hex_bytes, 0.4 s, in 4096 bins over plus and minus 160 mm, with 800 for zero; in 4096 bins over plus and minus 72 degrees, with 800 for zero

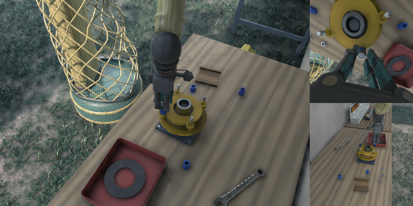R 28 661 552, 0 100 1, -29 1 -96, 25. Camera 815, 0 77 64, 100 0 0

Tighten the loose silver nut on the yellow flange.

8037FC7FC7FA803278C7A
